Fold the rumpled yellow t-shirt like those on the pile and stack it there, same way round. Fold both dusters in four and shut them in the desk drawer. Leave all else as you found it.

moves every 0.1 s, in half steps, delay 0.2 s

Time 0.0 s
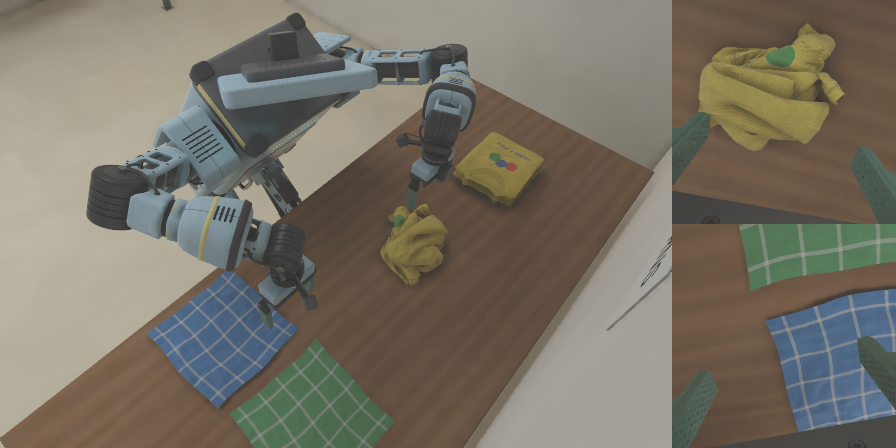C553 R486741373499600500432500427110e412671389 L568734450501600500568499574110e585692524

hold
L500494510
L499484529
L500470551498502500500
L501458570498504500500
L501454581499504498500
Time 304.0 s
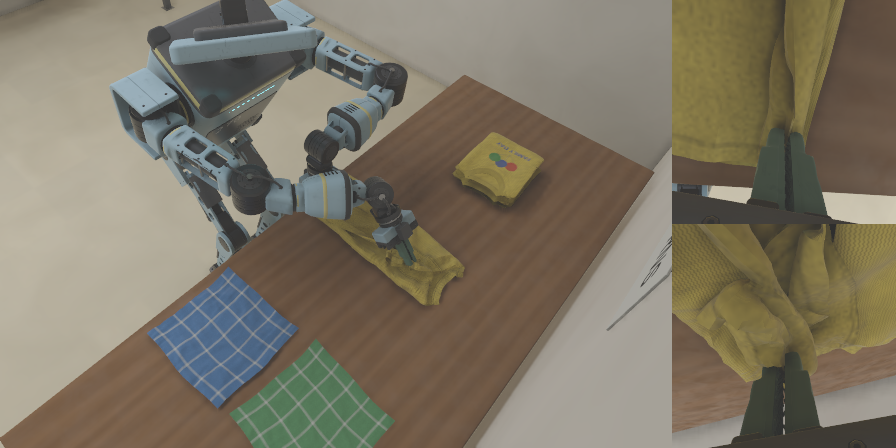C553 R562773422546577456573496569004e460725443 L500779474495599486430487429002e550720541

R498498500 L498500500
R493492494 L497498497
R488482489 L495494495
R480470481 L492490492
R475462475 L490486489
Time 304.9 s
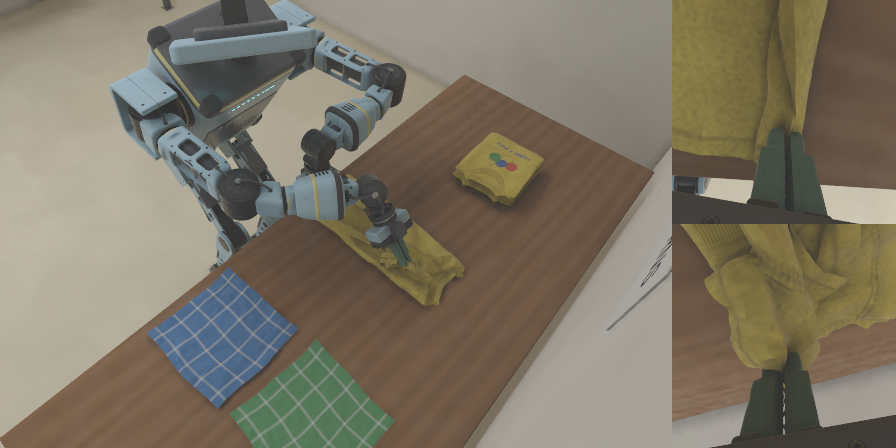C553 R556764415546577456573496568004e453721433 L497776471495599486430487430002e548718538

R460490461 L482498481
R460498461 L480500483
R461508464 L483504484
R467514467 L485508484
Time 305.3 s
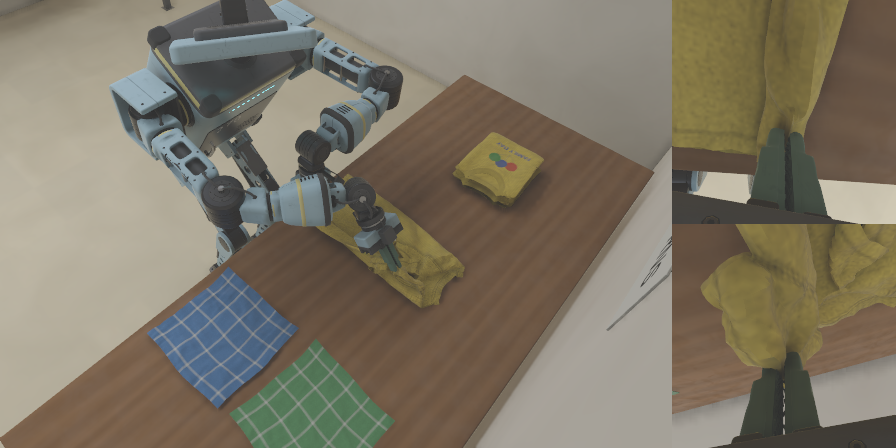C553 R547760407546577456573496568004e444720426 L493775467495599486430487430002e545718533

R479514478 L490508489
R494508492 L497504497
R515500514498500501500e516492510 L506500508
R531494532e534488523 L515496514
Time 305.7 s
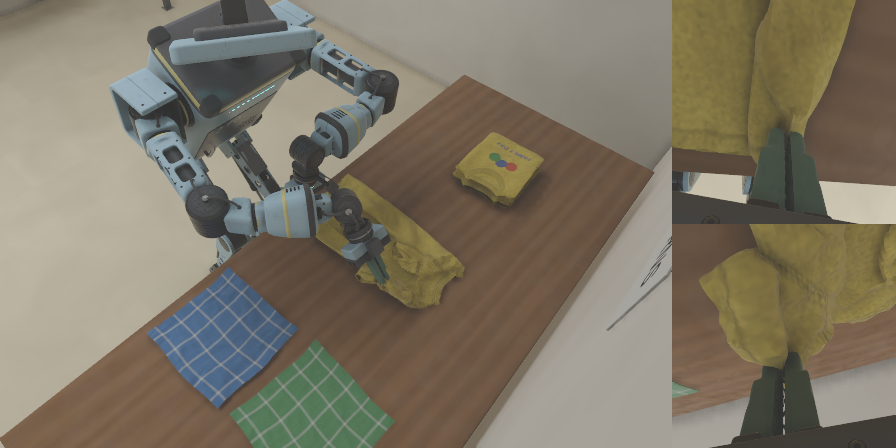C553 R541763402546577456573496568004e439722422 L490776464495599486430487430002e543719531

R540496540500500500500 L519496517
R540502539 L518500519
R540510537 L518504519502500500500
R539514536 L519504517
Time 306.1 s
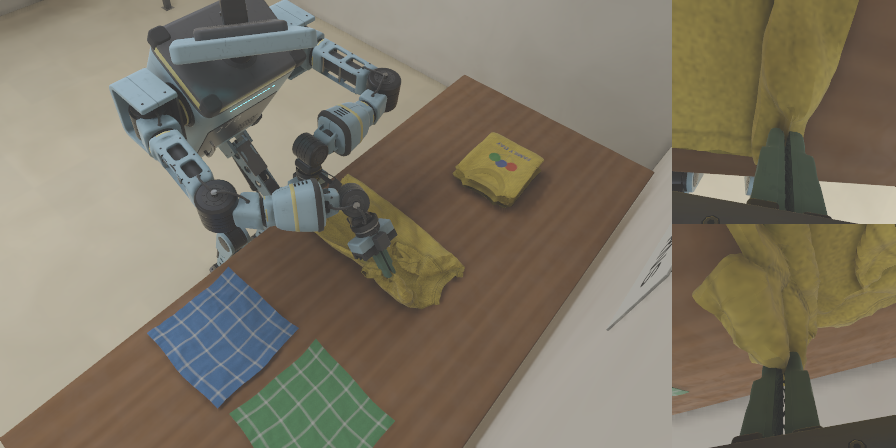C553 R549762409546577455573497569004e447721428 L494776468495599486430487430002e546719535

R535522535 L519508517
R533530533 L515512516
R532536528 L515512514
R528536527 L514512512
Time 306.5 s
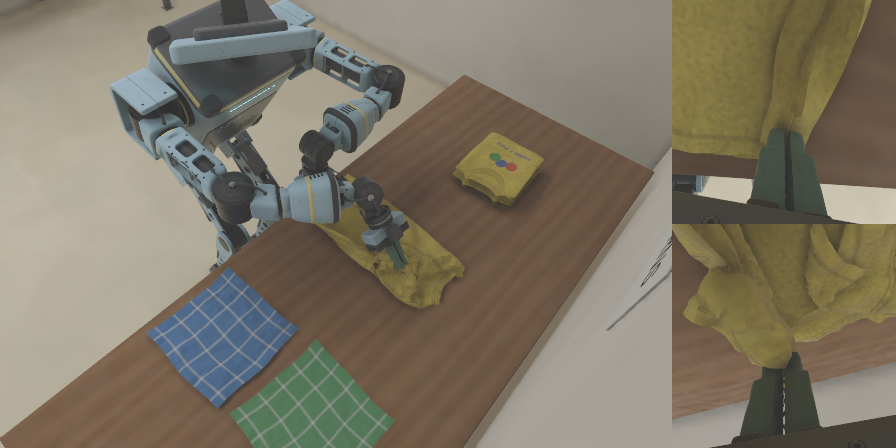C553 R556766416546577455573497569004e455723436 L497777471495599487430487429002e549720539

R523530522 L510510509
R517522516 L507508506
R508510508 L503504503
hold
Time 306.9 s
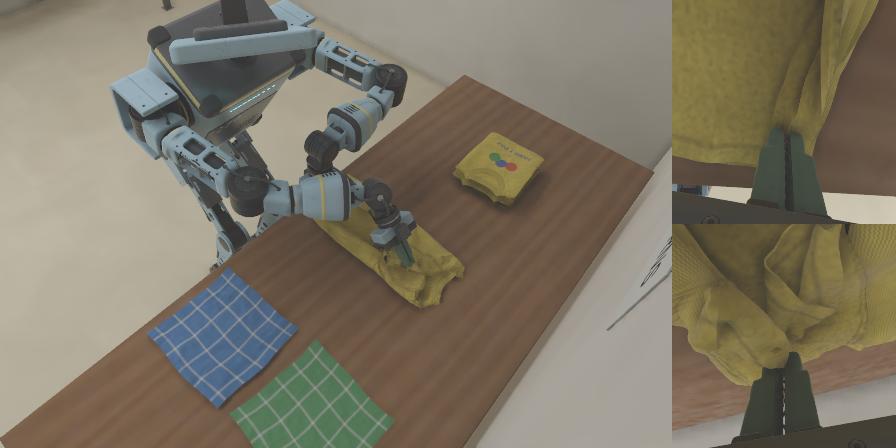C553 R562773421546577455573497568004e460726443 L500780474495599487430487430002e550721541

R500500500
hold
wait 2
R501500502500500500514 L505500505500500500512
R505500505 L510500511
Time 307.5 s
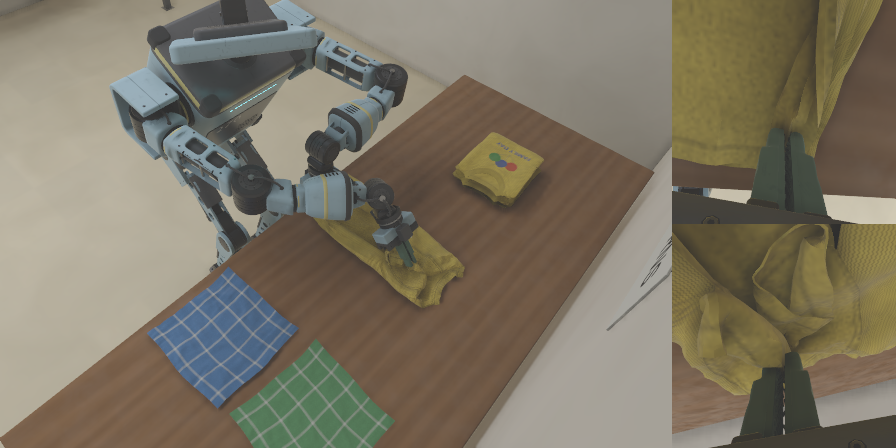C553 R563774422546577455573497569004e461726444 L500780474495599487430487429002e551721542

R508500508
R512500511 L501498502
R515498516 L500488500
R519492523500500500508 L502474500500500500512
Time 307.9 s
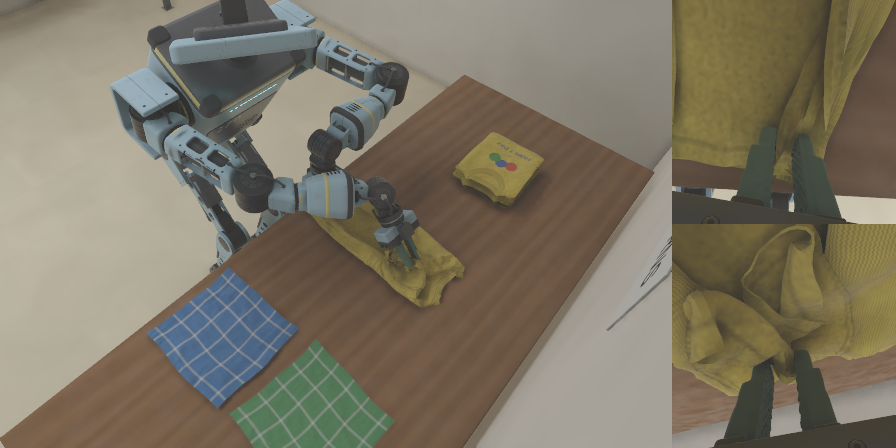C553 R565774424546577455573497568018e462726446 L501779475495599487430487429014e551721543

R513468522 L503460497e500472498
R503442515500500500510 L502454492500500500514
R489428503 L499458487
R481430495e483460469 L497468485
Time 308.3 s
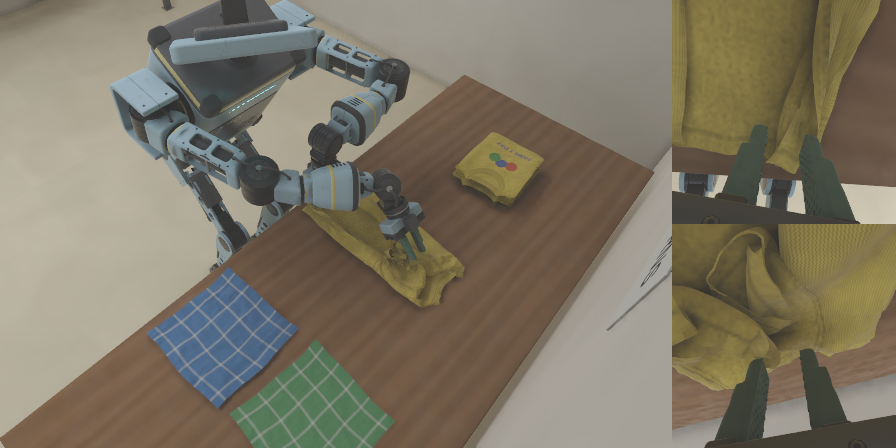C553 R567767428546577455573497568036e465723449 L502772474495599487430487429040e552716543

R485456494 L498482489
hold
hold
hold
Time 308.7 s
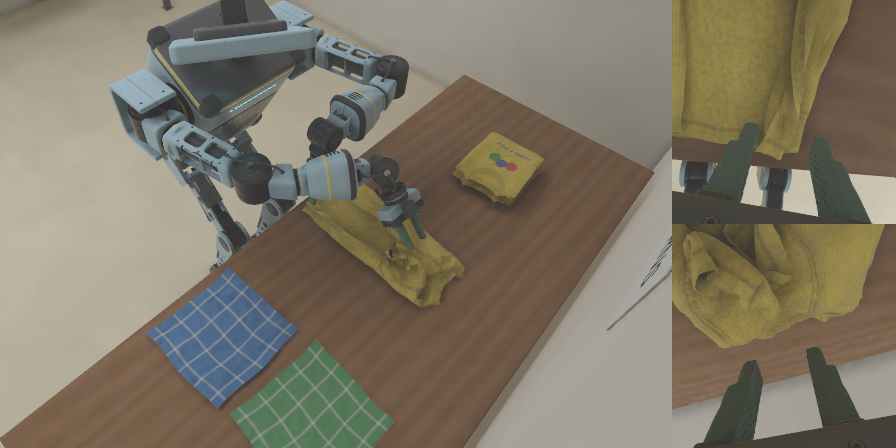C553 R564757427546577455573497568036e462717444 L502767472495599487430487429040e551714541

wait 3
R500502500
hold
hold
R500500500
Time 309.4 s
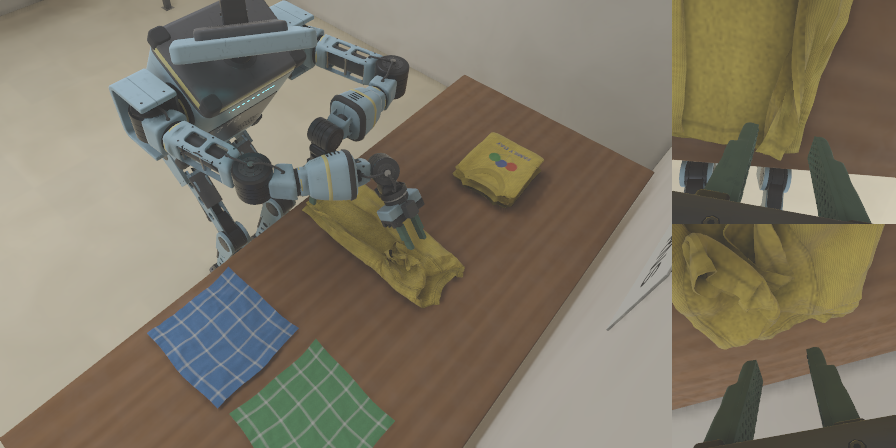C553 R564758427546577455573497568036e462718445 L502767472495599487430487429040e551714541

hold
L499504498
L495512495503500497500
L492520490508500492500
R500500500 L487528485511500490500
L487534485511500490500
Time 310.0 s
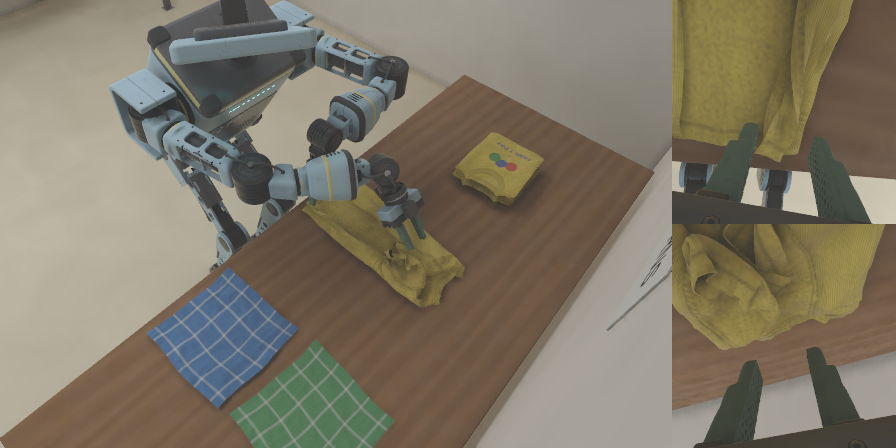C553 R564758427546577455573497568036e462718445 L501769472497599488430489429040e549714538

L492538490511500490500
L500534498
L510530509502500499500
L520522519
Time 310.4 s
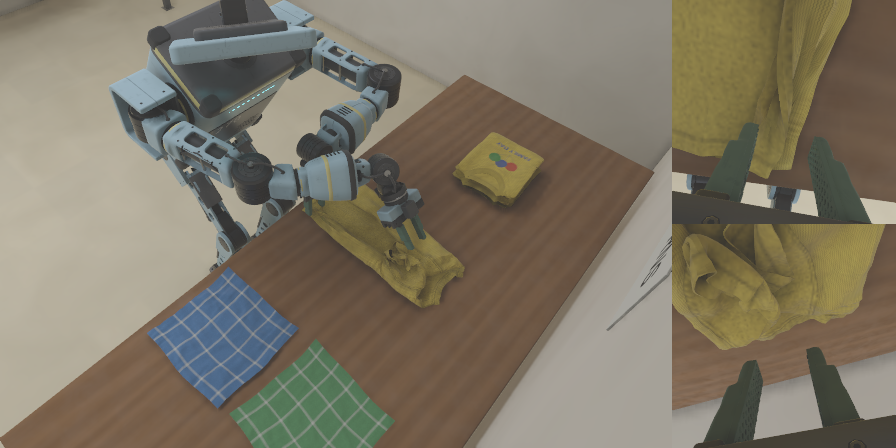C553 R564758427546577455573497568036e462718445 L499777469504600497430500429040e544716532

L526510527
L531502532
L531500532
L532500530
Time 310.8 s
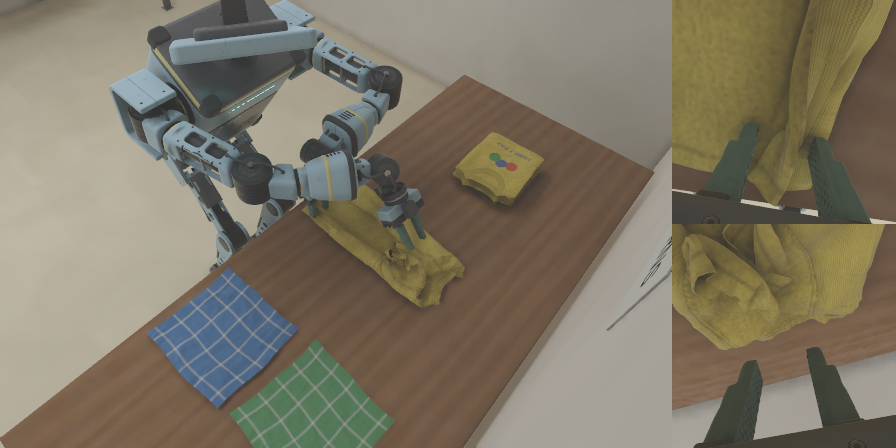C553 R564758427546577455573497568036e462718445 L505780474504600497430500429040e548718538

L532500530
L525492525e516490529
L517480514e510480517
L510468502
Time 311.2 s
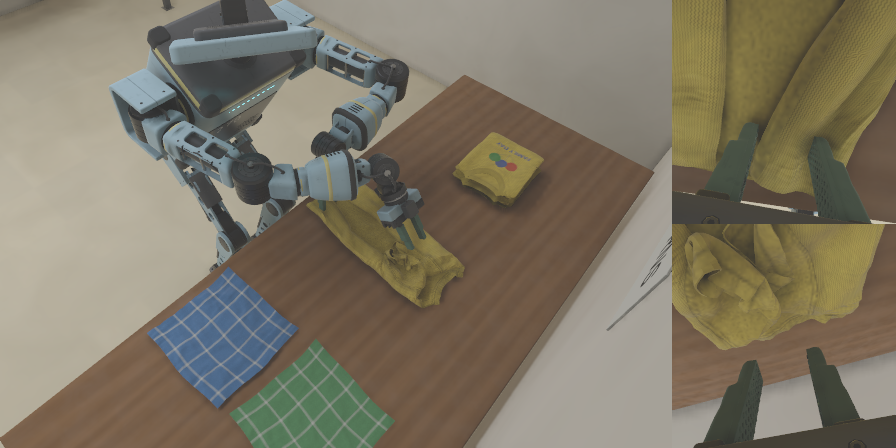C553 R564758427546577455573497568036e462717445 L511780481504600497430500429040e553717545

L505462495
L504456493
L502458492
L502462492
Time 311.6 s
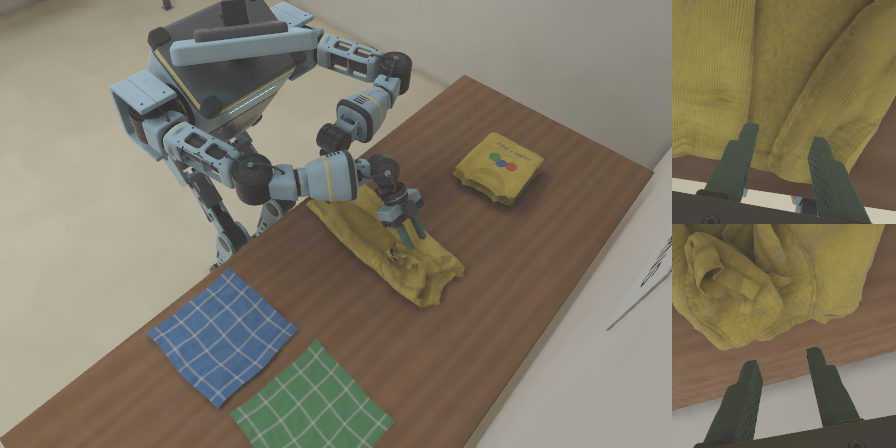C553 R564758427546577455573497568036e462718444 L513772481504600497430500429040e553712546

L503470495
L501482496
L500492498
hold
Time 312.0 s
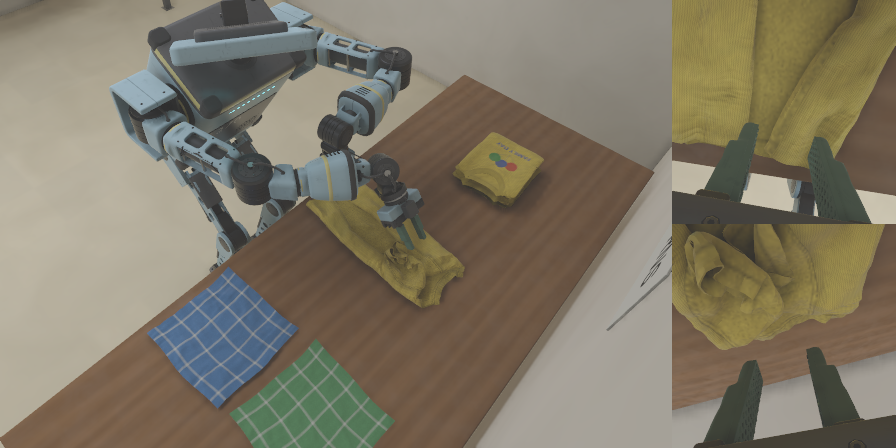C553 R564758427546577455573497568036e462718444 L513765479504600497430500429040e553709546

hold
hold
R494496499 L517492504498500500500
R486494497501500502500 L537480507494498499500
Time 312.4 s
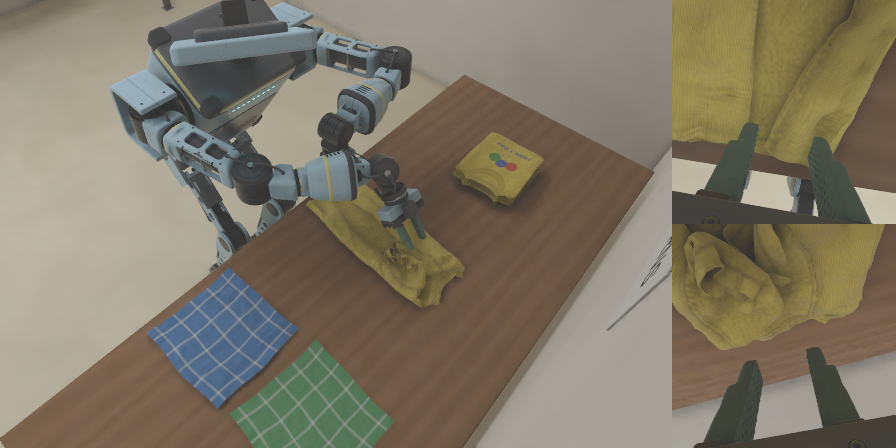C553 R564758427546577455573497568036e462718444 L513765479504600497430500429040e553709545

R479490493501500504500 L557466512490498498500
R473488493501500504500 L570458515490498498500
R471486491503500505500 L580456517488496497500
R471486491502500507500 L581456516488496497500
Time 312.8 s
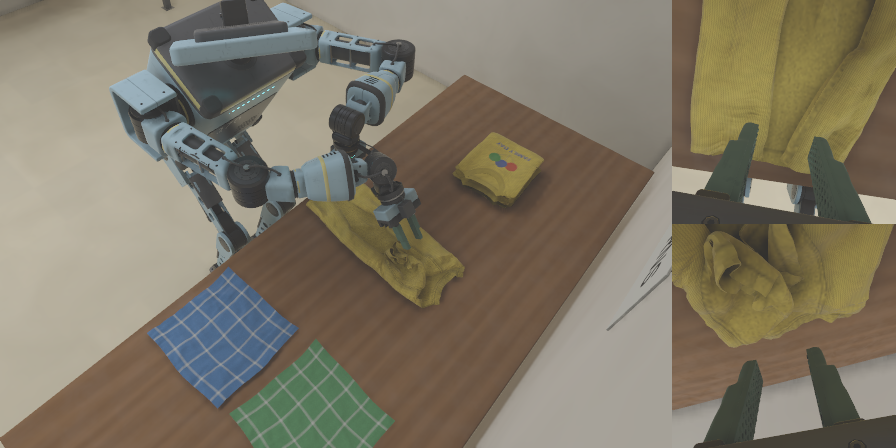C553 R560756426544578456573498568036e459717440 L525758482505599491431497428040e557707555

R471486493502500507500 L580456511488498497500e513482555
R473488493503500505500 L581458507488498497500
R473494491503498505500 L582468491486496497500
R475502492501498504497 L587478474484496496500
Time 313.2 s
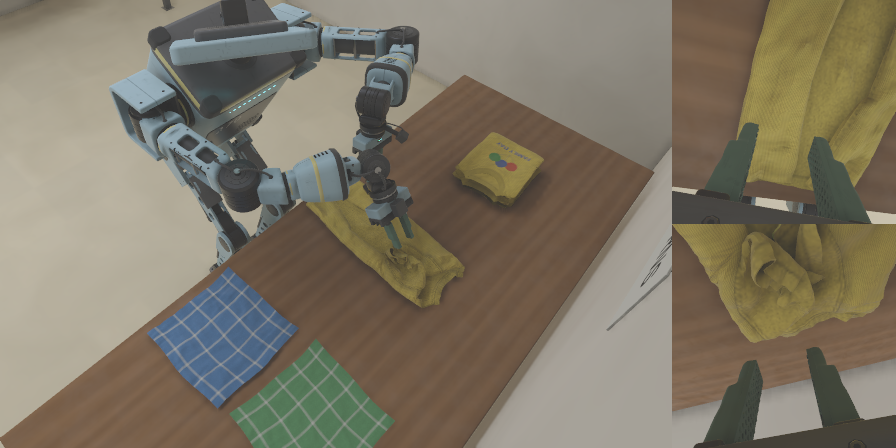C553 R553753424541581458573499569036e455715436 L545748484508598481433491427040e560703568

R475502492501498502500 L589480466483498496500
R475502492503498503500 L587480465483498496500
R477500492503498503500 L587478465483496494500
R477500492503498503500 L587478465483496494500
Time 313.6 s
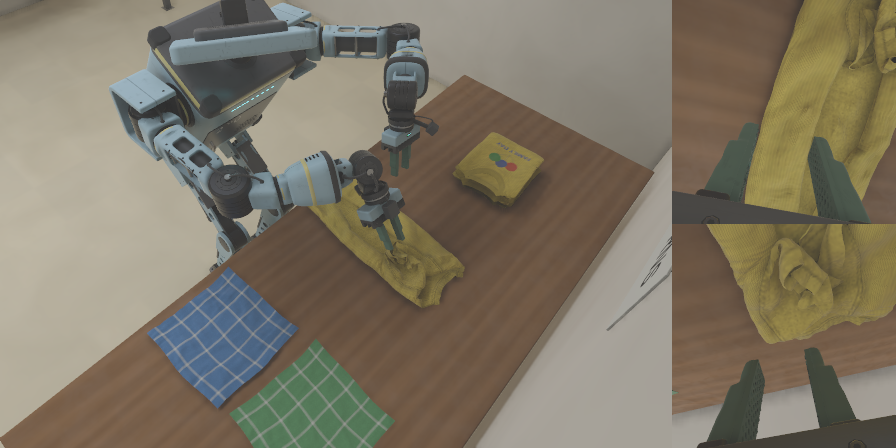C553 R548753423539582459572500570033e451715431 L562744478510595470434484427040e561705570

R475500494503498503500 L586480467483498496500e499498496
R477500492503498503497 L584480469483498496500
R481500493 L568482473484498496500
R486500497501500502500 L548488481488498497500
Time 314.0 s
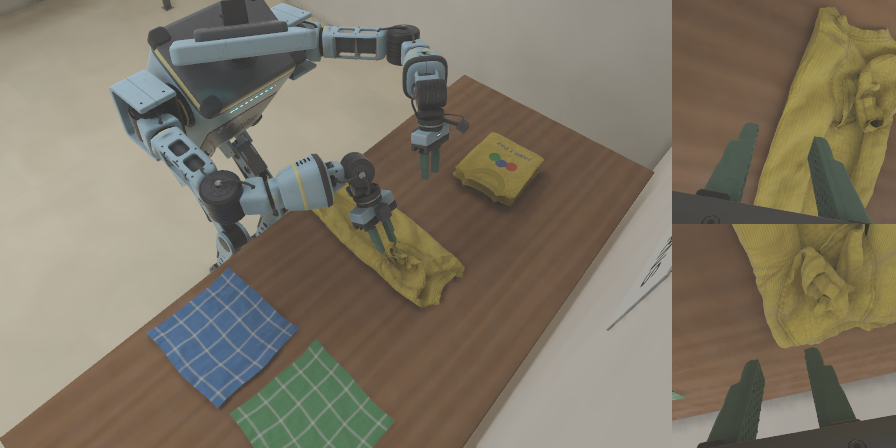C553 R542753421538584462570500571030e447716427 L582738470514589458435476428040e560705568

L525494490
hold
hold
hold
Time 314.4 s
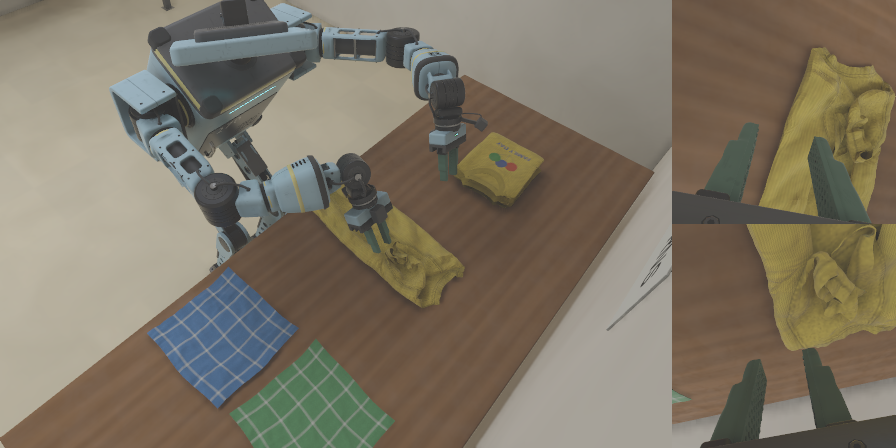C553 R541753421537585463571500571030e445716426 L587737468515588455435474429040e560705566

hold
hold
R505510497499500498495
R512524495497500497486
R518538492497500497500e506512508
